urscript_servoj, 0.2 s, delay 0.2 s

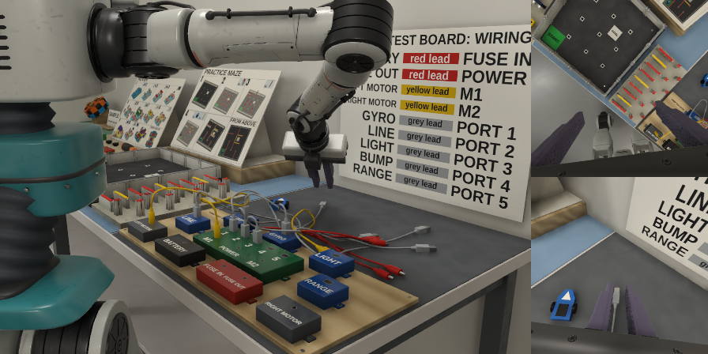R joints 80 111 -110 124 -148 31 -118, 399 -532 69, 68 -19 -71, -26 -97 0, 21. L joints 122 1 -95 69 -59 97 -111, 439 -43 330, 0 0 -100, 0 -100 0, 128. Torso joints 335. Base. Camera -709 -447 364, 97 4 -25, 4 -100 0
servoj([1.4006, 1.9289, -1.9130, 2.1578, -2.5847, 0.5487, -2.0521]) # right
rq_move(214) # right
servoj([2.1267, 0.0176, -1.6572, 1.2014, -1.0245, 1.7012, -1.9438]) # left
rq_move(0) # left
set_torso([0.335])
set_base([0.000, 0.000, 0.0000])

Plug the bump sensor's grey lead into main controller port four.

servoj([1.4743, 1.8812, -2.1005, 2.0937, -2.8138, 0.4747, -1.8777]) # right
set_base([0.000, 0.000, -0.0001])
